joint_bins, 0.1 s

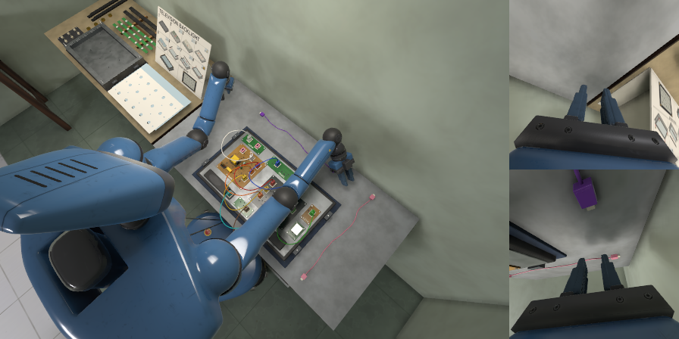R joints -6 56 46 -44 -110 91, 688 -294 57, -13 -68 -73, 99 -15 -4, 28. L joints 18 45 83 -13 -112 7, 647 451 86, 18 28 -94, -53 83 15, 28. Torso joints 498. Base. Camera 153 -340 1155, 24 32 -92, 71 -70 -6

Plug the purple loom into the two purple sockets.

121 130 124 126 131 130 75 127 130 124 120 128 128 75 128 128 128 128
